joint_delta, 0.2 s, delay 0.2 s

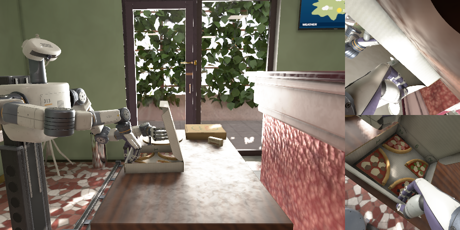R joints 86 12 -95 94 71 -77 66, 486 62 862, -34 -12 -93, 88 31 -36, 7, tips 16 33 124, 21 55 125, 5 55 125, -12 53 121, -28 52 109. L joints 5 34 2 98 111 -37 -164, 622 305 920, 100 -2 7, 2 100 2, 0, tips 14 -34 124, 20 -48 124, 4 -48 125, -12 -50 121, -28 -49 109. Torso joints 642. Base. Camera 1011 -927 1282, -28 94 -18, 96 29 -1

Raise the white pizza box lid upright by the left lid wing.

R499498500495503499498515t500490500i500510500m500511500r500510500l500513500 L503498495493502495500501t507478492i500504498m501506497r501503499l500501500 B500500500
